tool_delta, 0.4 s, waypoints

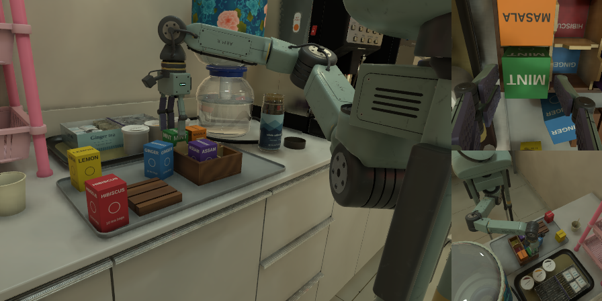R -133 211 793, 0 100 0, 66 0 -75, 63. Base. Camera 320, 2 33 95, 100 -5 0

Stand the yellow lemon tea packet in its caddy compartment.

R348509473501500494500 B500500500
